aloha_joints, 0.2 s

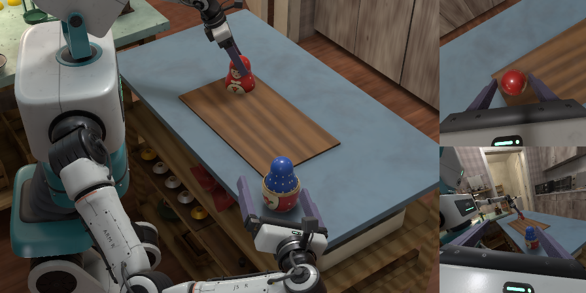R joints 29 55 3 72 -41 107 -48, 428 -339 281, 2 100 -7, 92 -5 -39, 128. L joints 72 78 -75 108 -107 68 32, 507 410 91, 41 0 -91, 0 -100 0, 88. Torso joints 291. Camera 185 -1261 1214, 11 75 -65, 98 -17 -3
[1.258, 1.363, -1.307, 1.887, -1.865, 1.188, 0.565, 0.69, 0.503, 0.964, 0.049, 1.254, -0.712, 1.860, -0.831, 1.00, 0.291]

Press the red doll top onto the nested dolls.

[1.238, 1.361, -1.315, 1.878, -1.869, 1.161, 0.562, 0.42, 0.503, 0.964, 0.049, 1.254, -0.712, 1.860, -0.831, 1.00, 0.291]
